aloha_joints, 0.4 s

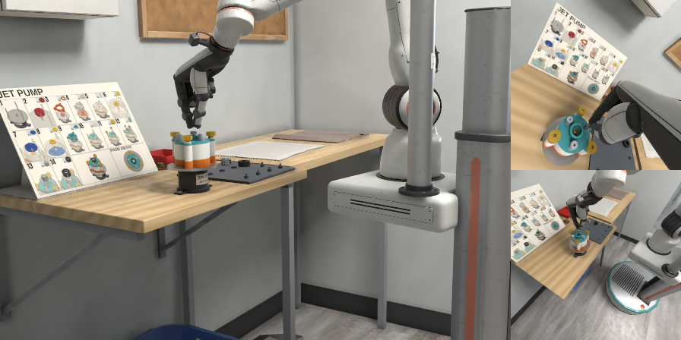R joints -55 1 113 -59 58 63, 454 381 1023, 5 0 -100, 100 0 5, 0, tips 17 59 175, 26 73 178, 9 65 87, -14 61 78, -32 60 70. Torso joints 462. Base. Camera -777 1357 1174, 71 -68 -18, -70 -72 -2
[-0.963, 0.012, 1.969, -1.027, 1.017, 1.105, 0.00, 0.017, 0.059, 0.175, 0.026, 0.073, 0.178, 0.009, 0.065, 0.087, -0.014, 0.061, 0.078, -0.032, 0.060, 0.070, 0.462, 0.000, 0.000, 0.000]

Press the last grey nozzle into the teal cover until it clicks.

[-0.962, 0.015, 1.972, -1.028, 1.013, 1.111, 0.00, 0.020, 0.060, 0.174, 0.025, 0.073, 0.178, 0.010, 0.062, 0.095, -0.014, 0.059, 0.084, -0.030, 0.057, 0.077, 0.462, 0.000, 0.000, 0.000]
